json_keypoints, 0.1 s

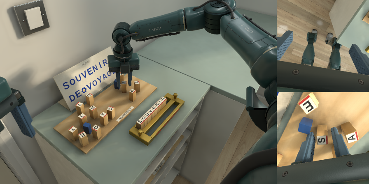R 509 -405 50, -1 0 -100, -83 -56 1, 32. L 471 94 284, 0 0 -100, 0 -100 0, 110. Base. Camera 226 162 558, 27 -70 -66, -92 -39 3
{"right": {"points": [510.8, -405.6, 169.8, 530.9, -390.8, 49.6, 487.6, -419.9, 50.1]}, "left": {"points": [471.3, 94.2, 403.5, 471.3, 29.2, 283.5, 471.2, 159.2, 283.5]}, "base": [0.0, 0.0, 0.000]}

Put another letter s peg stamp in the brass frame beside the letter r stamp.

{"right": {"points": [509.2, -405.6, 170.1, 523.7, -395.6, 50.1, 494.5, -415.2, 50.1]}, "left": {"points": [471.3, 94.1, 403.5, 471.3, 29.1, 283.5, 471.2, 159.1, 283.5]}}
